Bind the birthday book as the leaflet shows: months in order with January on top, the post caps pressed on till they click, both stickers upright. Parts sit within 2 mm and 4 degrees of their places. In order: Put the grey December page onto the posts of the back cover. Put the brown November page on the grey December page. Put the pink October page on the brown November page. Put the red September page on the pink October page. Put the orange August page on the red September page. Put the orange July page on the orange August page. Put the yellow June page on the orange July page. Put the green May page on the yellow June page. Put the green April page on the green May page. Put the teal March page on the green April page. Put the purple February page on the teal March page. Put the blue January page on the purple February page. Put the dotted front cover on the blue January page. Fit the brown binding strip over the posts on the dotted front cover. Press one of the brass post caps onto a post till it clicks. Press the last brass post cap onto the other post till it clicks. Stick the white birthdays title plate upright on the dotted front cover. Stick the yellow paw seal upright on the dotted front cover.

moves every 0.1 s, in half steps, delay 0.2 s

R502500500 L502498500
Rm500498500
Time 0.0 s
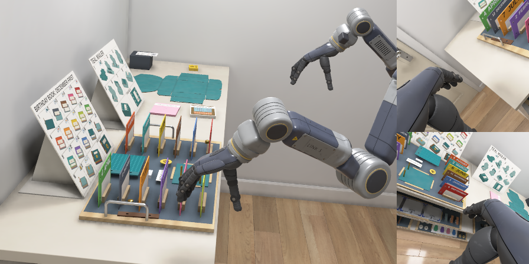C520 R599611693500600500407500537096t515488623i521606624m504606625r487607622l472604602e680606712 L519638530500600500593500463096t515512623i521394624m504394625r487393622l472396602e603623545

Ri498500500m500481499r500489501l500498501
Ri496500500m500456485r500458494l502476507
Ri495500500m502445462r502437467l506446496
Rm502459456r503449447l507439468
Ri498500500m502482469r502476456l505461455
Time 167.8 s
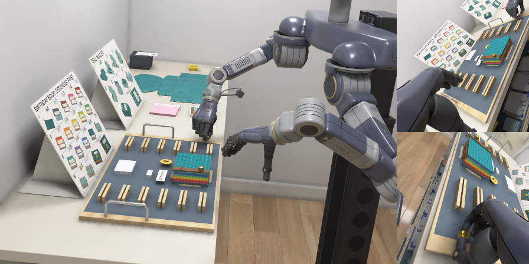C520 R522683743500600500468500405003t518533606i518559608m507543570r490540561l479540555e586603808 L544639586482597518570526433096t515512623i521394624m504394625r487393622l472396602e632636571

R471480410500498498500m500500497r500501498e397478486
R471480406500498498500m500501498l500501499
R474482404r499501499
R474484404498498500500r499501499
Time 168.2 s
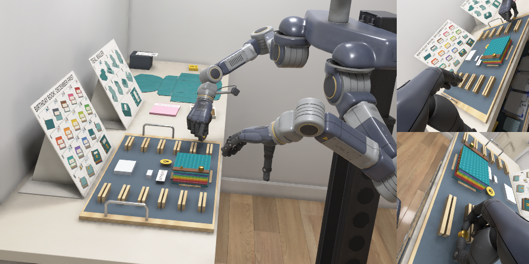C520 R517679728503600501470502405003t518533606i519559608m507543566r491540559l479540553e570600806 L544639586482597518570525433096t515512623i521394624m504394625r487393622l472396602e632636571

R476484404e405492452
R478486405496500500500e407490441
R478486403
R480486403498500502500
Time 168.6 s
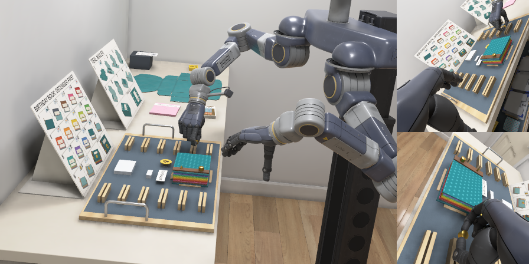C520 R511675704504600501471502404004t518533606i519559608m507544565r490542558l479541553e542597793 L544639586482597518570525433096t515512623i521394624m504394625r487393622l472396602e633636571

R482488403498500504500t500503498i501494497m500500499r500501499
R484488403t500504498l500501499e432496424
R486486401498502504500t500505498i501493496m500500498r500501498e439492416
R486488405t500505497i501492495e449496417
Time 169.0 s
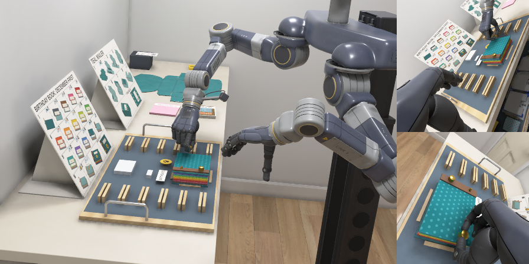C520 R506673685504600500471501404004t518533606i519559608m507544565r490542558l479541552e529596782 L544639586482597518570525433096t515512623i521394624m504394625r487393622l472396602e633636571

R489492417500502504500t500506497i501491495m500501499l500500499e458502423
R490494431500504504500e470502434
R493498450e479502449
R496504468500502502500
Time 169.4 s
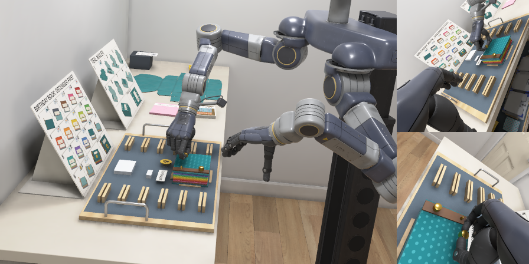C520 R503671664502600500470500405003t518533606i518558608m507545563r490543556l478542551e518595763 L544639586482597518570526433096t515512623i521394624m504394625r487393622l472396602e633636571

R499504484
hold
hold
hold
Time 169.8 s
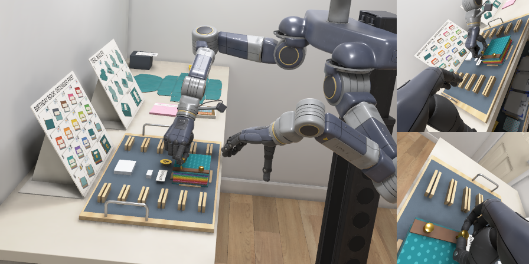C520 R502671655501600500469500405004t518533606i518558608m507545563r490543556l478542551e515596755 L544639586482597518570526433096t515512623i521394624m504394625r487393622l472396602e633636571

hold
R500506502502500506500
R500512500504500508500
R500510500502500506500
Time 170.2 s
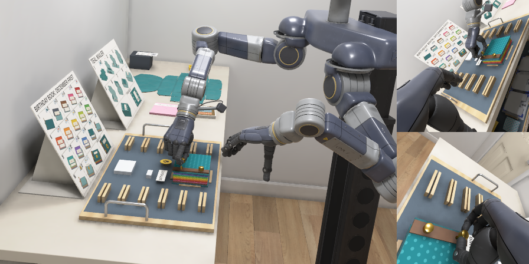C520 R501671655500600500468500405004t518533606i518558608m507545563r490543556l478542551e515596755 L544639586482597518570526433096t515512623i521394624m504394625r487393622l472396602e633636571

R500508500
R502506502
R502506502
R502506502
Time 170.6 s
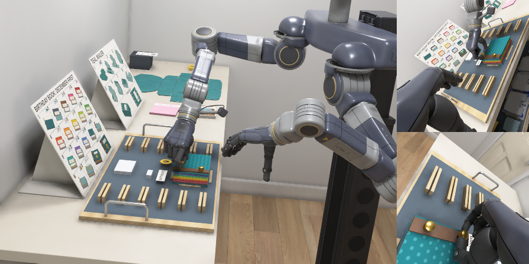C520 R501674655496600501468500405004t518533606i518558608m507545563r490543556l478542551e514597753 L544639586482597518570526433096t515512623i521394624m504394625r487393622l472396602e633636571

R502506502
hold
hold
hold
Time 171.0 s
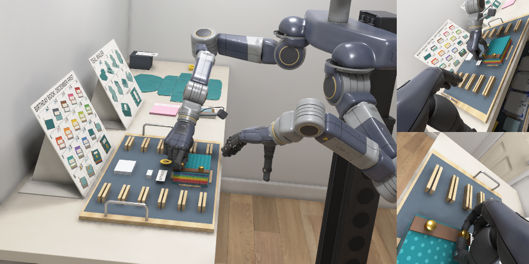C520 R501675655496600501468500405004t518533606i518558608m507545563r490543556l478542551e514598753 L544639586482597518570526433096t515512623i521394624m504394625r487393622l472396602e633636571

hold
R502498502t499504498i501493496
R502496502t500501500i501498499
R502492504498500496500t500499500i500501500
R500490506496500492500t501497501i500502500
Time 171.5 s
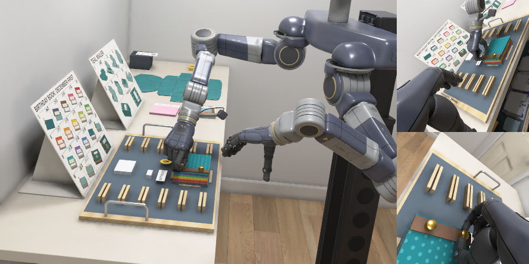C520 R501675655496600501468500405004t518533606i518559608m507545563r490543556l478542551e514598753 L544639586482597518570526433096t515512623i521394624m504394625r487393622l472396602e633636571

R498486500t500496500i499503500
R499484490t500496500i499504500e496486492
R497488482t499496500i499506499m500499505r500500503l501498504
R495498476t499498500m500500506r500499504l500499503
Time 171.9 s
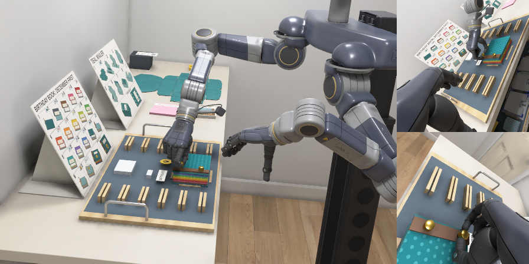C520 R501674655500600500468500405008t518531607i518561608m507545563r490543556l478542551e515598754 L544639586482597518570526433096t515512623i521394624m504394625r487393622l472396602e633636571

R497506484i500502500m500500506r500498507l501498506
R500512496m499500505r500499504l500500503
R500516504m499499505r500501503l500500503
R500520504r500500502l500500502
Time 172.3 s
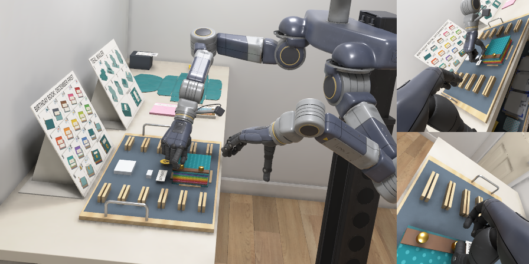C520 R500673650500600500468500405014t517527606i517567608m507545569r490541562l478540556e513597750 L544639586482597518570526433096t515512623i521394624m504394625r487393622l472396602e633636571

R500518502r500500502
R500514502m500500501
R500502502r500500501l501500501
R500490504t500499504r500499501
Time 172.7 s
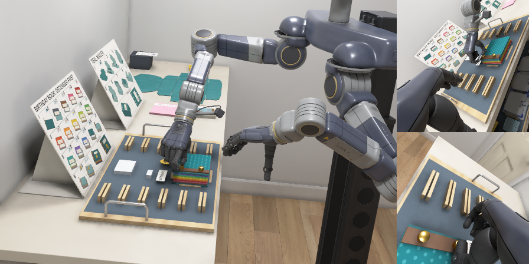C520 R500674651500600500468500405012t517528604i518566608m506544573r490541564l478540558e513598750 L544639586481597518570526433096t515512623i521394624m504394625r487393622l472396602e633636571

R505488518t500499503
R512492533r500499501e506488526
R510504529t500500499
R505516512
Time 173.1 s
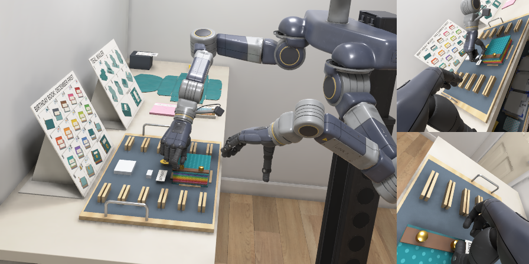C520 R500673652500600500468500405013t517527608i518566608m506544574r490540565l479539559e514597752 L544639586482597518570526433096t515512623i521394624m504394625r487393622l472396602e633636571

R504518504
R502514502
R500508502
hold
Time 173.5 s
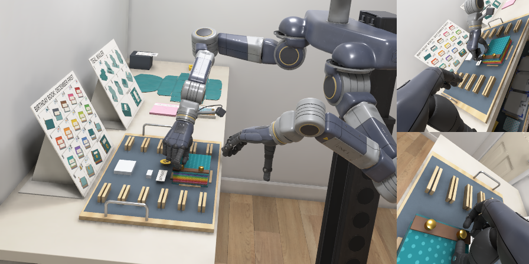C520 R501675656500600500468500405013t517527607i518566608m506544574r490540566l479539559e515598754 L544639586482597518570526433096t515512623i521394624m504394625r487393622l472396602e633636571

R502498502500500500500
hold
Rt500504500i500495500
R502500500t500505500
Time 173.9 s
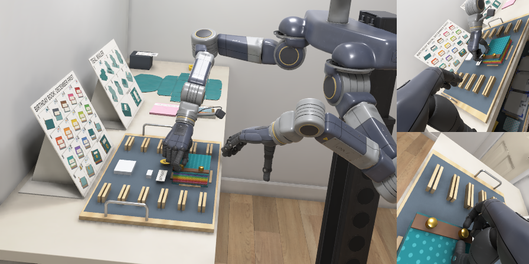C520 R501676656500600500468500405013t517527607i518566608m506544574r490540566l479539559e515598754 L544639586482597518570526433096t515512623i521394624m504394625r487393622l472396602e633636571

R502502502i500495500
R502500502i501494500
hold
R502498502t500502500i500500499
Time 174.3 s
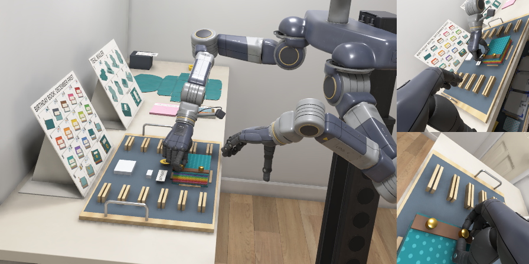C520 R501676655500600500468500405006t517532607i518562608m506544574r490540566l479539559e515598754 L544639586482597518570526433096t515512623i521394624m504394625r487393622l472396602e633636571

hold
Rt500499499i500497498m500500499r500500499
Rm500500498r500501498l500500499
Rm500500497l500500498
R502498502r500501498
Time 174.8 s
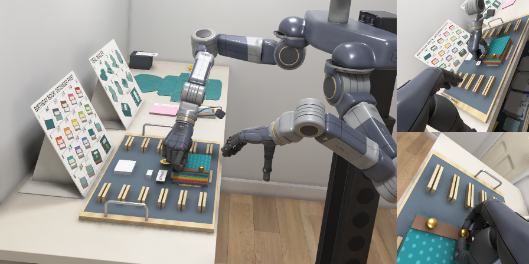C520 R501676655500600500468500405005t517533606i518561608m506544573r490540565l479539559e515598754 L544639586482597518570526433096t515512623i521394624m504394625r487393622l472396602e633636571

R502494502
R502492504r500500499
R502492504m500500499r500500499l500500499
hold
hold
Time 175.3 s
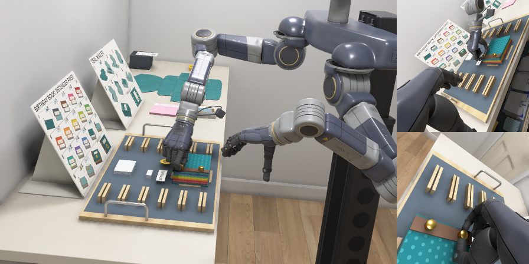C520 R501676655500600500468500405006t517531606i518560608m506544571r490541563l479540557e515598754 L544639586482597518570526433096t515512623i521394624m504394625r487393622l472396602e633636571

hold
R502500502i500498499
Rt500497500i500503499m500500502r500500502l501500501
Rt500493501i499509499m500499503l500500502
R502496504t500492502i499510500m500499503r500499503
R502482502t500495500m500500502r500500502l500500502
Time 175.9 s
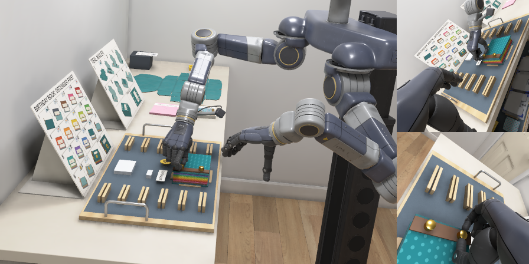C520 R501675655500600500468500405008t517530606i518561608m506544571r490541563l479540557e515598754 L544639586482597518570526433096t515512623i521394624m504394625r487393622l472396602e633636571

R502468502
R502458502r500500501e502474504
R502458502m500500501e502474504
R502474502e500484498
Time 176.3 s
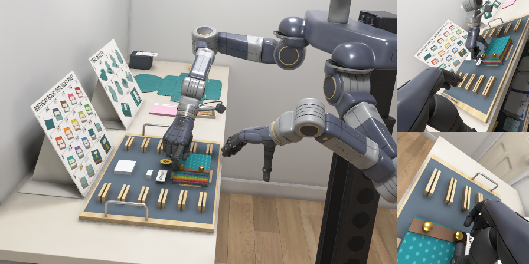C520 R501671656500600500468500405019t517523606i517570608m506543574r490541566l479539559e515596755 L544639586482597518570526433096t515512623i521394624m504394625r487393622l472396602e633636571

hold
hold
hold
hold
